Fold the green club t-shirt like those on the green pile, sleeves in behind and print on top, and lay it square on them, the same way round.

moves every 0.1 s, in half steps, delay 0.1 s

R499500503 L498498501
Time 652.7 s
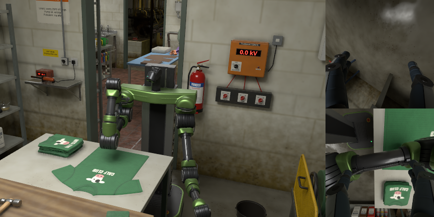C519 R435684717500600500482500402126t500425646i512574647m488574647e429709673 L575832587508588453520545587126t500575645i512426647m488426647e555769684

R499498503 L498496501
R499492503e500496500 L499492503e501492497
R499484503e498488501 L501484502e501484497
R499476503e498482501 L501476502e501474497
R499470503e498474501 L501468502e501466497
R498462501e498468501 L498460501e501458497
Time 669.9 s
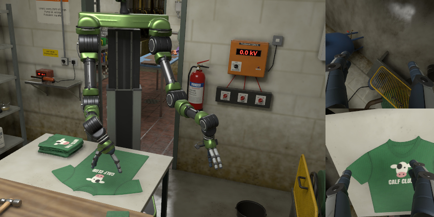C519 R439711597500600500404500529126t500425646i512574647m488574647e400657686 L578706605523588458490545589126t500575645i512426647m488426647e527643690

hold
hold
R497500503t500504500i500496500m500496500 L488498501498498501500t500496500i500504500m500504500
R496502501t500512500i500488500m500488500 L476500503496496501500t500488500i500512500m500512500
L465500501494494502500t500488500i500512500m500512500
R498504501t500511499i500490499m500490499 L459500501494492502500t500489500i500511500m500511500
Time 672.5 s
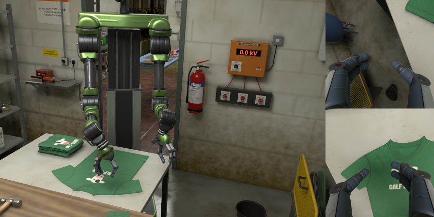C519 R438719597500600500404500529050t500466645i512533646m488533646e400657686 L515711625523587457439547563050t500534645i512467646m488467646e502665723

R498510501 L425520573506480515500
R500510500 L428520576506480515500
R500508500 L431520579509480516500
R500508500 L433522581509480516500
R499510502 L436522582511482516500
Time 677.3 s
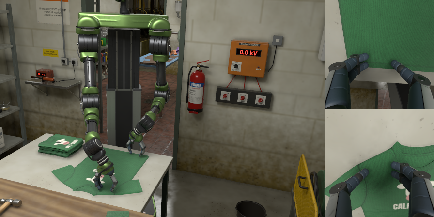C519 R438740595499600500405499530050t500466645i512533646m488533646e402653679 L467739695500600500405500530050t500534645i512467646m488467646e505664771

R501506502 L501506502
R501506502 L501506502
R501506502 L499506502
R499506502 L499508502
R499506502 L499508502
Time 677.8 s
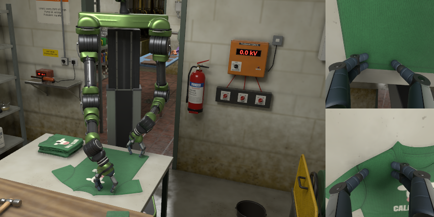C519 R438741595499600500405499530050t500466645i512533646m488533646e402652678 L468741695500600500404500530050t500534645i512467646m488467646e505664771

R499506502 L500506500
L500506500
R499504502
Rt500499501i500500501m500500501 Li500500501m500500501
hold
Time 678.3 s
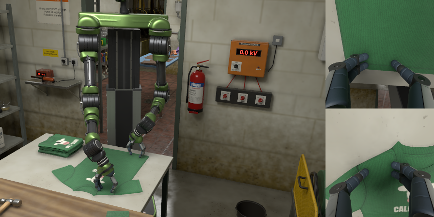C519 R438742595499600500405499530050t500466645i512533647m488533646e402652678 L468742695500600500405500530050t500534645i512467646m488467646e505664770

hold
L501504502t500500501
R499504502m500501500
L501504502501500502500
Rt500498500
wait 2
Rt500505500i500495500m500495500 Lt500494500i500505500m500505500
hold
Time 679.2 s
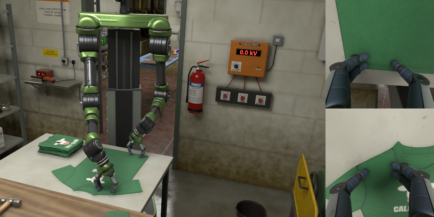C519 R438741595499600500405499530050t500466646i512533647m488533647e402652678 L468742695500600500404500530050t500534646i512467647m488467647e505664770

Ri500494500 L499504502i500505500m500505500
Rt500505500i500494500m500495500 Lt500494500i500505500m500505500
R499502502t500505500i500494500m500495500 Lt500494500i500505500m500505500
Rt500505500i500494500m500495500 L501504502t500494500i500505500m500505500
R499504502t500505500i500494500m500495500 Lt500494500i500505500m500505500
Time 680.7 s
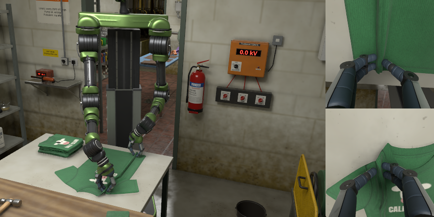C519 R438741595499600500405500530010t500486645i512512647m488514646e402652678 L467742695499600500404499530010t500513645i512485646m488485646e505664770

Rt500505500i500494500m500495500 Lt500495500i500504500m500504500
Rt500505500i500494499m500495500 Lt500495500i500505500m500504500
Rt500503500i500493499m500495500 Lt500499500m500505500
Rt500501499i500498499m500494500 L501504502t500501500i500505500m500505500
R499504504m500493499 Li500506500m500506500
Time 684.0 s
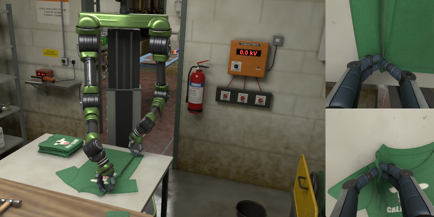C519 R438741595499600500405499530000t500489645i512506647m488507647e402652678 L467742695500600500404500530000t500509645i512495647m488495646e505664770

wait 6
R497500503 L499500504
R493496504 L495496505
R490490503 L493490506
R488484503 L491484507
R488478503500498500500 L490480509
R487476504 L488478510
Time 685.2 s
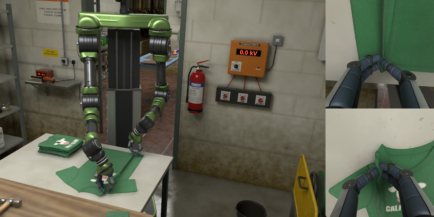C519 R437740595499600500405499530000t500489645i512506647m488507647e401653679 L467740695500600500404500530000t500509645i512495647m488495647e506664771

R484474502 L486476508
R482474503 L486474508
R481474505 L484474509500498500500
R479474506 L482474509
R479472506499500498500 L479472508
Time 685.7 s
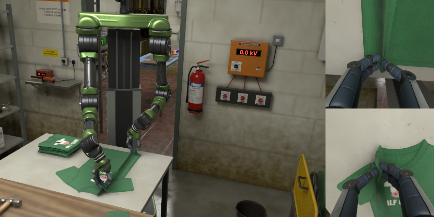C519 R433735596499600500404499529000t500489645i512506647m488507647e399655682 L464735697500600500404500529000t500509645i512495647m488495647e507663772

R477472506 L478472510
R475472509 L474472511
R474470509 L472472512
R472470510 L472470510
R470470510 L472470510
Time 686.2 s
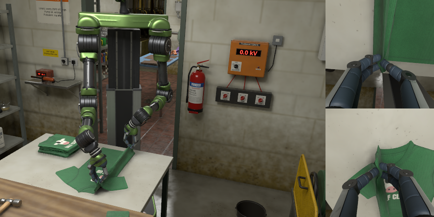C519 R428729597500600500404500529000t500489645i512506647m488507647e397657686 L458729698500600500404500529000t500509645i512495647m488495647e510663772

R470470510 L470470510
R470470510 L468470511
R468470513 L468470511
R468468511 L468470511
R468468511 L468470511
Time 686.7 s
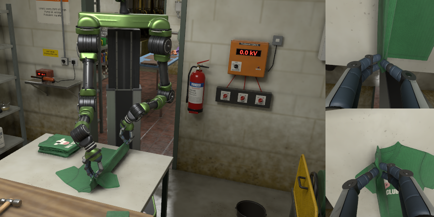C519 R421723599500600500404500529000t500489645i512506647m488507647e394659690 L452722700500600500404500529000t500509645i512495647m488495647e513664769

R468468511 L468468511
R470468512 L470468512
R472468510 L472468512
R472468510 L472468512
R472468510 L472470510
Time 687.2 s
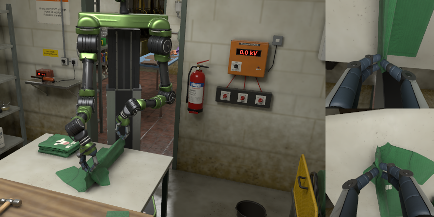C519 R414716601500600500404500529000t500489645i512506647m488507647e392661693 L445716702500600500404500529000t500509645i512495647m488495647e514664766

R472468510 L472470510
R472470510 L472470512
R474470509 L472470512
R474470509 L474472511
R475472509 L475474509
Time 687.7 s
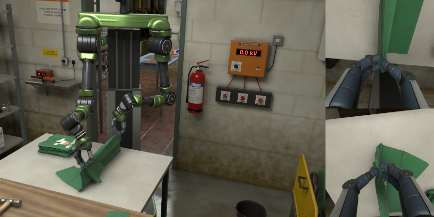C519 R408709603500600500404500529000t500489645i512506647m488507647e390661695 L439709704500600500404500529000t500509645i512495647m488495647e514665762

R475474509 L477474508
R478476510 L478476510
R480476510 L478476510
R481478507 L480478510
R483480507 L481480507
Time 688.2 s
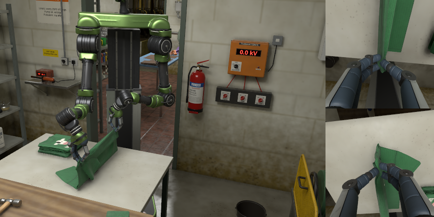C519 R403704605500600500404500529000t500489645i512506647m488507647e389662696 L433704706500600500404500529000t500509645i512495647m488495647e512666758

R483482507 L485482506
R485482506 L485484506
R487484506 L488486508
R489486505 L490488507
hold
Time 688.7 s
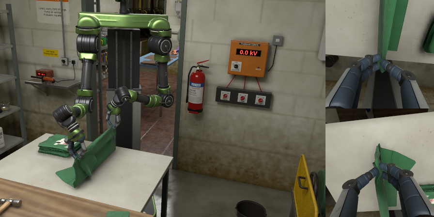C519 R399700606500600500404500529000t500489645i512506647m488507647e388662696 L430700707500600500404500529000t500509645i512495647m488495647e510666756

hold
L501498502
hold
hold
hold
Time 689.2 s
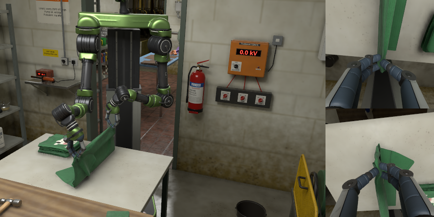C519 R398699606500600500404500529000t500489645i512506647m488507647e387662696 L429699707500600500404500529000t500509645i512495647m488495647e510666755

hold
R502498501 L502498506
hold
hold
hold
hold
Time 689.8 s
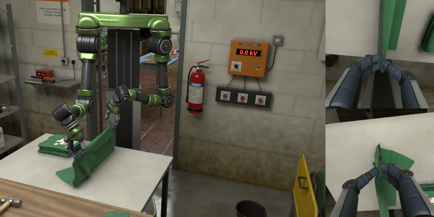C519 R399699606500600500404500529000t500489645i512506647m488507647e387662696 L429699707500600500404500529000t500509645i512495647m488495647e510666755

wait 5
R501492502501500502500 L501494502
R502486501501500504500 L502488501501502502500
R502478501502500506500 L502482501502502506500
R502478501502500508500 L502480501502500508500
R502478501502502508500 L503480503502500508500
R504480501502502508500 L504482501502500508500
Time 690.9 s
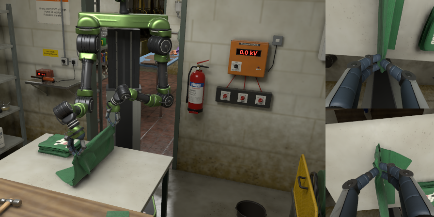C519 R399696606496600501404496529000t500489645i512506647m488507647e388661695 L429696707497600501404497529000t500509645i512495647m488495646e510666756

R504484501502500508500 L506488500502500508500
R506490500502500508500 L506494500502500508500
R510498499502500508500 L510500499502500508500
R516504498500500508500 L516504498502500508500
R522508496501500510500 L522508496502500508500m500519490
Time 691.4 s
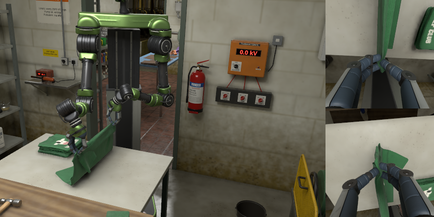C519 R400694606491600503405490529000t500489645i512506647m488507647e389660693 L430694707491600503405490529000t500509645i512495647m488495646e511666758

R526510495501500510500 L528512494503500510500
R529512492501500510500 L529516494503500510500
R533516491501500510500 L532518495503500510500
R533516491501500510500 L531518493503500510500
R531518493500500508500 L531518493502500508500
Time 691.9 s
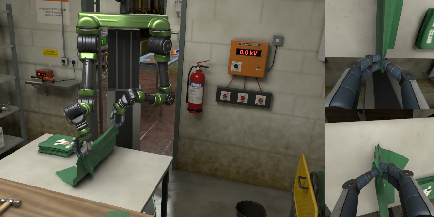C519 R406697604483598504406482529000t500490645i512506647m488507647e392660691 L436697705484599505406483529000t500509645i512495647m488495646e513665764

R529518494500500508500 L531518493502500506500
R529518494498500507500 L529518494502502506500
R529518494498500507500 L529520494502502506500
R529518494498500507500 L529520494502500506500
R529520492498500507500 L529522494502500506500
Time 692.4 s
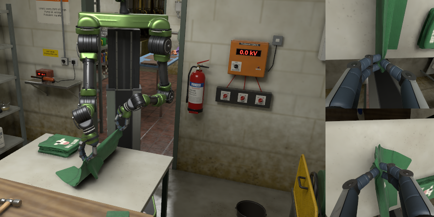C519 R412701602477597504407477529000t500490645i512506647m488507647e395659689 L443701703478597507407477529000t500509645i512495647m488495646e512664769

R529520492498500507500 L528522494502500506500
R529522494498500507500 L528524494502500506500
R529522494498500507500 L528524494
R528524494498502507500 L529524494501500504500
R527524493495502505500 L529524494502500506500
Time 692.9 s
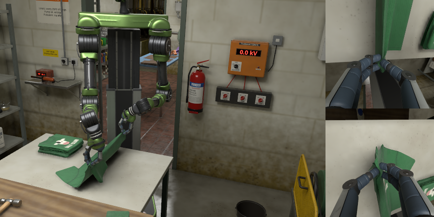C519 R419706600472596503409472529000t500490645i512506647m488508647e399658688 L449707701474596508408473528000t500509645i512495647m488495646e509663773

R525524493495500505500 L527526493
R527524493495500505500 L526526495501500504500
R526526495 L525528493
R526528495497500503500 L526528495501500502500
R526528495497500503500 L525528493501500502500
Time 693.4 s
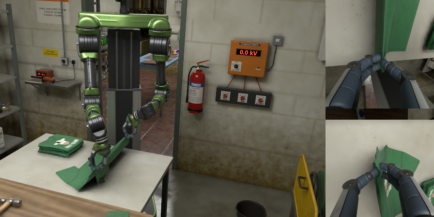C519 R424712598468595501410469531000t500490645i512506647m488508647e402657687 L455713699471595509409470528000t500509645i512495647m488496646e505663774

R523528494495500504500 L524528496501500502500
R524528496495500504500 L524528496501500502500
R524528496495500504500 L524530496501500502500
R524528496 L522530496
R521528494497500503500 L522530496501500502500
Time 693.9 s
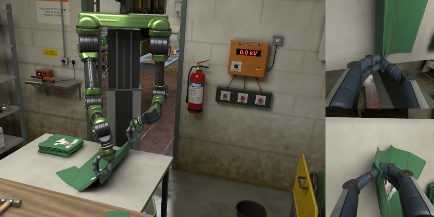C519 R430719597465594498411467532000t500490645i512506647m488508647e405656685 L460719698469595510410467528000t500509645i512495647m488496646e502663773

R522528496497500503500 L522528496
R522526496495500504500 L521526494501500502500
R520526497 L520526497
R520526497497500503500 L520528497
R519526495496500501500 L520528497
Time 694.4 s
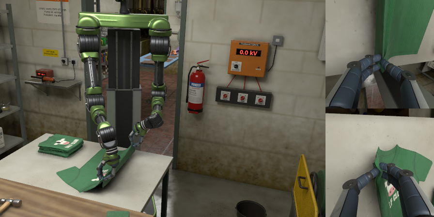C519 R435725596463593496412466533000t500490645i512506647m488508647e408654683 L465725696468594510410466527000t500509645i512495647m488496646e499664771

R517526495494500502500 L518526497
R517526495 L518526497
R516526498496500501500 L516526498
R516524498496500501500 L516524498
R516522498 L516522498
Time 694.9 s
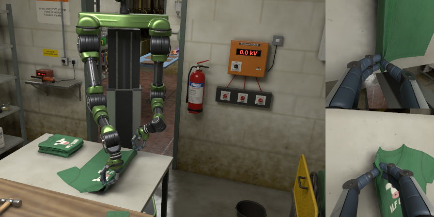C519 R439731594462592494412466534000t500490645i512506647m488508647e411652681 L469732695468594510410466527000t500509645i512495647m488496646e497665769

R515520496496500501500 L516520498
R513518496496500501500 L515520496
R513516496 L513518496
R514514498496500499500 L513516496
R514514498 L514514498
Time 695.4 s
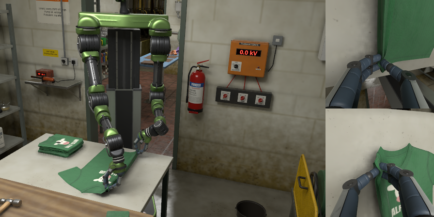C519 R442736593461592492413466534000t500490645i512506647m488508647e414649678 L472736694468594510410466527000t500509645i512495647m488496646e496665766

R514512498496500501500 L514512498
R513508496 L514510498
R512508499498500501500 L512508499
R512506497 L512508499
R510506499498500499500 L510506499
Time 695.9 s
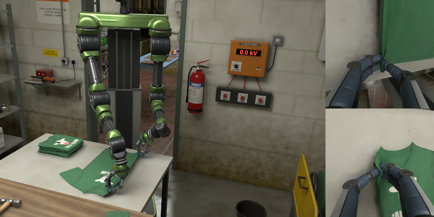C519 R445739592460591490413466535000t500490645i512506647m488508647e416646675 L476739693468594510410466527000t500509645i512495647m488496646e496666764

hold
R502500501498500501500
hold
hold
hold
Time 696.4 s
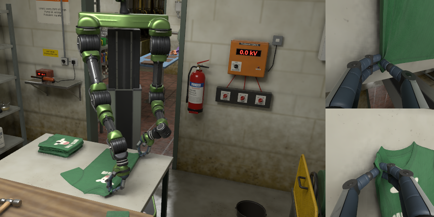C519 R447740592460591489413466535000t500490645i512506647m488508647e418645674 L477740693468594510410466527000t500509645i512495647m488496646e496666763

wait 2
Rt500521488i500483491m500483491 Lt500479488i500516491m500515491
Rt500504496i500500497m500500497 Lt500497496i500499497m500498497
Rt500483500i500520500m500518499 Lt500518500i500481500m500481500
Rt500476501i500520500m500524500 Lt500525501i500474500m500475501
Rt500475502i500525501m500525501 Lt500527501i500473500m500474501
Rt500487500i500514500m500514500 L500500500t500514500i500485500m500484500
R499500502t500494500m500505500 Lt500504500i500494500m500493500
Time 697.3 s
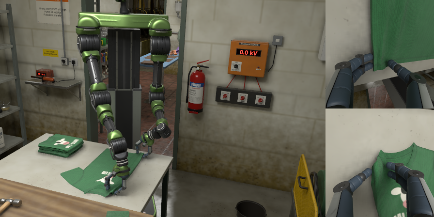C519 R447739592460591489413466535039t500471645i512526647m488528647e418645674 L477740693468594510410466527040t500530645i512473646m488474647e496666763

Rt500496500i500502500
Rt500496501
hold
Rt500495501 Li500498501m500498501
L500498500
R499500502t500494501
Lm500497500
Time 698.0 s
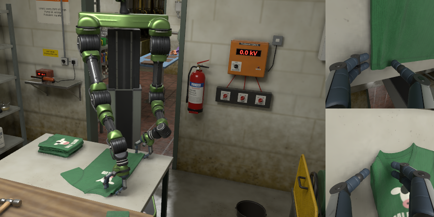C519 R447739592460591489413467536049t500468645i512533647m488533647e418644673 L477740693468594510410466527049t500534645i512468646m488468647e496666763

R501500502 L500498500499500502500
Lm500498500
R501498502500498500500t500494501 L502496501
R501496504499498498500 L502494501499500498500
R501492504 L502492501i500501500m500501500
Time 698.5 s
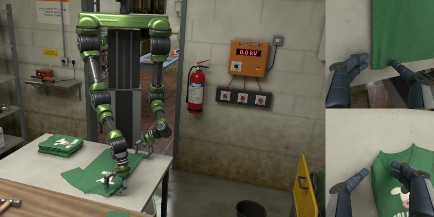C519 R447739591461591488412467535051t500465646i512533647m488533647e418644673 L477739693467594510410466528051t500534645i512466647m488466647e495666763

R503488503501500496500 L502488499499500496500
R502484501503500495500t500501500 L502484499499500496500
R501480502502500493500t500504499 L500480500498500494500
R499478502502498493500 L499478502498500494500
R497476503504498491500 L497476503498500492500
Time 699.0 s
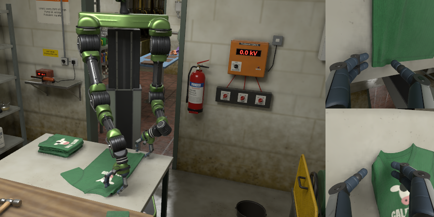C519 R448736591464593489411470534053t500464646i512533647m488533647e416646675 L478736692470595509409469528050t500534645i512467647m488467647e495666764

R494474502505498488500 L497474503497500490500
R492474502504500486500t500501500 L495474504497500488500
R492472502504498486500 L493474504497500488500
R491472505503498489500 L490474503495500491500
R490472503503498489500 L490474503495500491500
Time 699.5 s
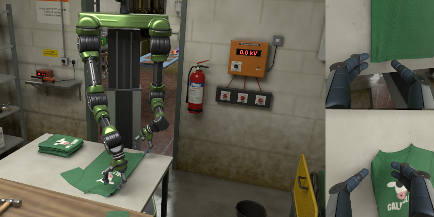C519 R447731592473596492408477532051t500466645i512533647m488533647e412650678 L477731693477597507407476528050t500534645i512467647m488467647e496665768

R490472503503498489500 L491474505498500492500
R491474505504498491500 L491474505498500492500
R489476505504500491500 L491476505498500492500
R490478503502500493500 L491478505
R490480503502500493500 L491482505498500494500
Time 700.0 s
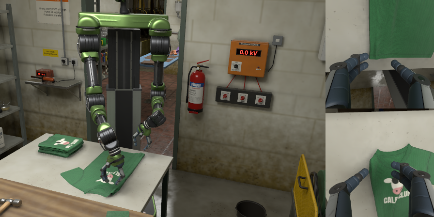C519 R445725592480598494406483531051t500466645i512533647m488533647e409652680 L475725693484599505406483529050t500534645i512467647m488467647e498664771

R495486504 L493486504
R497492503501500498500
hold
hold
hold
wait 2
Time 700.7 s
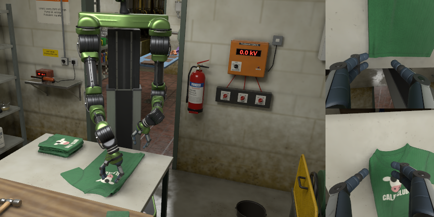C519 R444723592483598495406485530051t500466645i512533647m488533647e407653681 L474723693485599504406485529050t500534645i512467647m488467647e499664772

L498500501
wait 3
R491498505 L492498502
R485498506501500498500 L485498504499500498500
R475500509501500496500 L477498506499500496500
R472498510 L471500508
R466500513501498496500 L467500507499500496500
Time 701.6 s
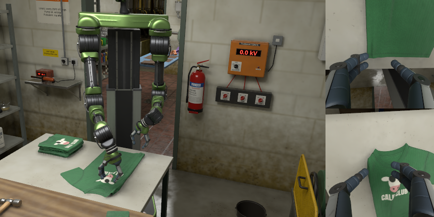C519 R442723593484599495406486530051t500466645i512533647m488533647e406654682 L472723694486599504405486529050t500534645i512467647m488467647e500664772

R462500513501500496500 L463500508499500496500
R458500514502500493500 L459500509498500494500
R456500514502500493500 L456500512
R455500517502500493500 L454502513496500495500
R453502517502500493500 L452502513496500495500
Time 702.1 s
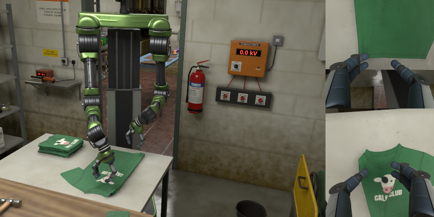C519 R434723595488599496405490530051t500466645i512533647m488533647e401657686 L464723695490599503405490529050t500534645i512467647m488467647e504664772

R451502518502500493500 L452502513496500495500
R450502516502498493500 L450502514498500494500
R450504516502498493500 L452502513
R450504516503500495500 L449504512499500496500
R452506515503500495500 L452506513499500496500
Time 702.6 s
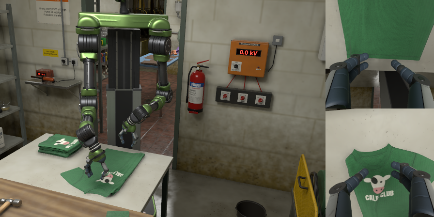C519 R424724599494600498404495529051t500466645i512533647m488533647e396659690 L454724698495600502405495529050t500534645i512467647m488467647e510664770

R455508517503500495500 L454510515499500496500
R455512517 L456512514499500496500
R456514514501500496500 L458514514
R460514513 L460514513498500499500
R462516513501500496500 L464514514498500499500
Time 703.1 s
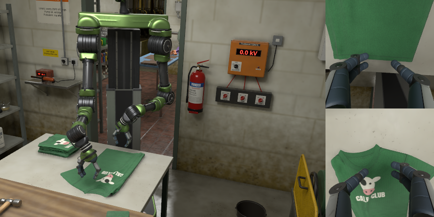C519 R413726602497600499404498529051t500466645i512533647m488533647e392661693 L443726700498600501404498529050t500534645i512467647m488467647e512665764

R468514513 L468514513
R472514512 L472514512499500498500
R475510509499500498500 L476512511
R479508508 L482510509499500498500
R487504506 L489506505
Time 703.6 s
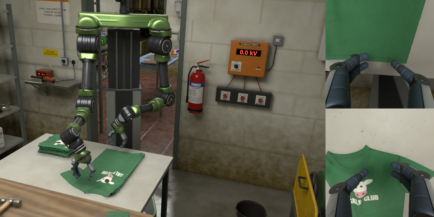C519 R406730604500600500404500529051t500466645i512533647m488533647e390661695 L436730703500600500404500529050t500534645i512467647m488467647e512666760

R495502504 L495502504
hold
hold
hold
R501504502 L501504502
R501510502 L501510502
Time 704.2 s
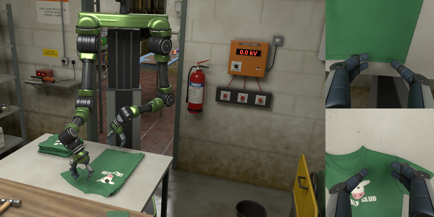C519 R405731605500600500404500529051t500466645i512533647m488533647e389662695 L435730703500600500404500529050t500534645i512467647m488467647e512666759

R501516502 L499518502
R501520502 L499522504
R499524502502500499500 L499524504
R498526501 L499526504
R498524501 L499526504
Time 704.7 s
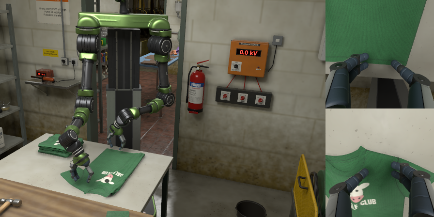C519 R405734605500600500404500529051t500466645i512533647m488533647e389661695 L435734704500600500404500529050t500534645i512467647m488467647e512666759

R499524502 L499526502
R499520502 L499522504
R501516502 L499518502
R501508502 L501510502501500502500
L501504502
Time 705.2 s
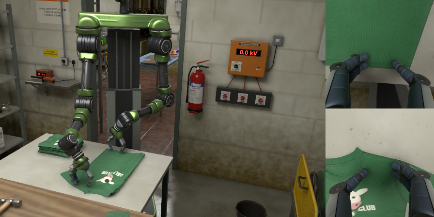C519 R404740604500600501404500529051t500466645i512533647m488533647e389660693 L434740704500600500404500529050t500534645i512467647m488467647e511666758

hold
hold
hold
R501500502 L501500502
R501502502 L501502502
R501504502 L501506502
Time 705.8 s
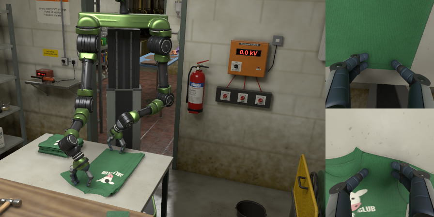C519 R404740605500600501404500529051t500466645i512533647m488533647e389660693 L434740704500600500404500529050t500534645i512467647m488467647e511666758

R500506500 L501506502
R500506500 L501508502
R501506502 L501506502
R501506502 L501508502
L501508502
